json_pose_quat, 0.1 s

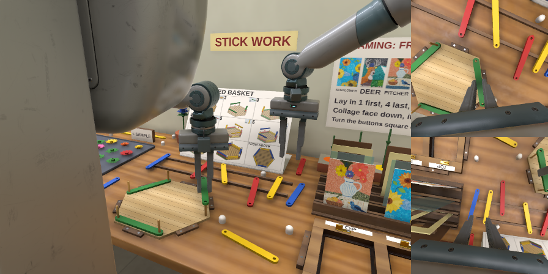R 564 -280 121, 0 0 -100, 19 98 0, 36. L 419 -50 56, 0 0 -100, 30 -95 0, 17. Base. Camera -237 -238 440, 91 25 -32, 26 -96 -1
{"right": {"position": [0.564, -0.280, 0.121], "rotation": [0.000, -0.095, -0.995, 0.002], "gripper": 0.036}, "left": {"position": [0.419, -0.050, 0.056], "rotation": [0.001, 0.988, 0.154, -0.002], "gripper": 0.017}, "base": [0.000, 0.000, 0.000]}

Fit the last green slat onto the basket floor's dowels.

{"left": {"position": [0.419, -0.050, 0.049], "gripper": 0.000}}
